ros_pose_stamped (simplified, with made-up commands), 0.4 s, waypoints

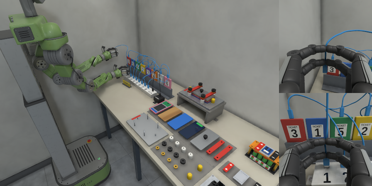R 664 113 895, 100 -1 5, -1 -100 -1, 0, tips 18 -7 131, 18 6 131, -18 8 132, -18 -7 132. L 623 236 1053, 98 18 11, 19 -98 0, 0, tips 18 6 130, 18 -5 131, -18 -7 132, -18 7 132. Base. Camera -39 -1176 1557, 45 71 -54, 83 -56 -5
right_pose: {position: {x: 0.6641, y: 0.1129, z: 0.8954}, orientation: {x: -0.687, y: 0.005, z: -0.726, w: 0.000}}
right_gripper: {position: 0.0000}
right_thumb: {thumb_x: 0.0184, thumb_y: -0.0066, thumb_z: 0.1310}
right_index: {index_x: 0.0184, index_y: 0.0063, index_z: 0.1312}
right_middle: {middle_x: -0.0184, middle_y: 0.0081, middle_z: 0.1316}
right_ring: {ring_x: -0.0184, ring_y: -0.0066, ring_z: 0.1317}
left_pose: {position: {x: 0.6235, y: 0.2358, z: 1.0529}, orientation: {x: -0.663, y: -0.061, z: -0.743, w: 0.071}}
left_gripper: {position: 0.0000}
left_thumb: {thumb_x: 0.0184, thumb_y: 0.0062, thumb_z: 0.1304}
left_index: {index_x: 0.0184, index_y: -0.0050, index_z: 0.1308}
left_middle: {middle_x: -0.0184, middle_y: -0.0071, middle_z: 0.1315}
left_ring: {ring_x: -0.0184, ring_y: 0.0074, ring_z: 0.1315}
base: {forward: 0.0000, left: 0.0000, turn_left: 0.000}

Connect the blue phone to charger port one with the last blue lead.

right_pose: {position: {x: 0.6646, y: 0.1127, z: 0.8926}, orientation: {x: -0.691, y: 0.008, z: -0.723, w: -0.005}}
right_thumb: {thumb_x: 0.0184, thumb_y: -0.0006, thumb_z: 0.1270}
right_index: {index_x: 0.0184, index_y: -0.0027, index_z: 0.1252}
right_middle: {middle_x: -0.0184, middle_y: -0.0019, middle_z: 0.1257}
right_ring: {ring_x: -0.0184, ring_y: 0.0034, ring_z: 0.1257}
left_pose: {position: {x: 0.6235, y: 0.2359, z: 1.0530}, orientation: {x: -0.666, y: -0.062, z: -0.740, w: 0.075}}
left_thumb: {thumb_x: 0.0183, thumb_y: -0.0024, thumb_z: 0.1248}
left_index: {index_x: 0.0184, index_y: 0.0084, index_z: 0.1221}
left_middle: {middle_x: -0.0184, middle_y: 0.0076, middle_z: 0.1224}
left_ring: {ring_x: -0.0184, ring_y: -0.0073, ring_z: 0.1224}
base: {forward: -0.0001, left: -0.0004, turn_left: -0.001}
